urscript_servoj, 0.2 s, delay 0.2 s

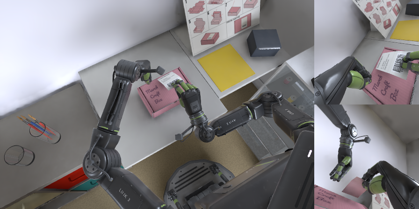R joints 44 24 -88 111 -68 -90 96, 495 -35 142, 97 -1 -25, 25 -7 97, 0, tips 15 40 124, 24 50 125, 6 53 124, -10 43 56, -22 42 51. L joints 75 23 -65 76 72 -72 16, 584 44 117, -18 -7 -98, -82 57 11, 0, tips 14 -39 125, 21 -48 125, 4 -50 125, -12 -51 122, -28 -53 109. Torso joints 388. Base. Camera 176 209 903, 34 -17 -92, -49 -87 -2
servoj([0.7626, 0.4244, -1.5425, 1.9315, -1.1914, -1.5715, 1.6688]) # right
rq_move(255) # right
set_thumb([0.015, 0.040, 0.124]) # right
set_index([0.024, 0.050, 0.125]) # right
set_middle([0.006, 0.053, 0.124]) # right
set_ring([-0.010, 0.043, 0.056]) # right
set_little([-0.022, 0.042, 0.051]) # right
servoj([1.3010, 0.3993, -1.1361, 1.3189, 1.2502, -1.2566, 0.2793]) # left
rq_move(255) # left
set_thumb([0.014, -0.039, 0.125]) # left
set_index([0.021, -0.048, 0.125]) # left
set_middle([0.004, -0.050, 0.125]) # left
set_ring([-0.012, -0.051, 0.122]) # left
set_little([-0.028, -0.053, 0.109]) # left
set_torso([0.388])
set_base([0.000, 0.000, 0.0000])

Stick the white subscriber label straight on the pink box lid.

servoj([0.7270, 0.4104, -1.5447, 1.8882, -1.2154, -1.5830, 1.7165]) # right
rq_move(254) # right
set_thumb([0.016, 0.049, 0.121]) # right
set_index([0.022, 0.045, 0.123]) # right
set_middle([0.006, 0.048, 0.122]) # right
set_ring([-0.010, 0.044, 0.055]) # right
set_little([-0.021, 0.041, 0.051]) # right
servoj([1.2989, 0.3803, -1.1425, 1.3305, 1.2331, -1.2567, 0.3104]) # left
set_thumb([0.015, -0.043, 0.123]) # left
set_index([0.021, -0.049, 0.125]) # left
set_base([0.000, 0.000, -0.0001])
